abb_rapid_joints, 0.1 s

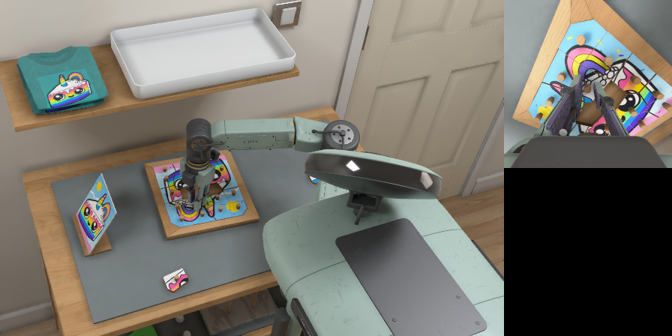R joints 40 107 -88 111 -74 86 131, 663 137 47, 0 0 -100, 87 49 0, 19. Torso joints 583. Base. Camera -505 615 1463, 62 -34 -71, -40 -91 9
MoveAbsJ [39.6,106.6,-87.5,110.8,-73.6,86.4,131.5], vmax, fine, tool0;
g_MoveTo 19.4;
Set_torso [583.0];
Set_base [0.0,0.0,0.0];

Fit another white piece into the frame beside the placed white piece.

MoveAbsJ [39.7,107.4,-86.4,110.3,-72.5,87.2,131.2], vmax, fine, tool0;
g_MoveTo 24.4;
